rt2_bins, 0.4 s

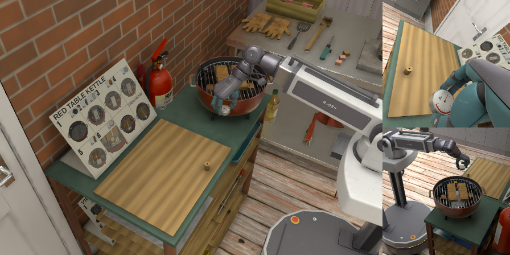R 605 24 1082, 1 0 -100, 61 79 1, 39, tips 15 18 122, 24 72 123, 6 72 123, -8 29 64, -17 31 56. Base. Camera 315 977 1981, 29 -64 -71, -91 -42 1

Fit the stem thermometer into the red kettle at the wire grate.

0 128 67 153 128 130 74 187 128 128 128 128 128 128 128 128 128 128 128 128 128 128 128 128 128 128
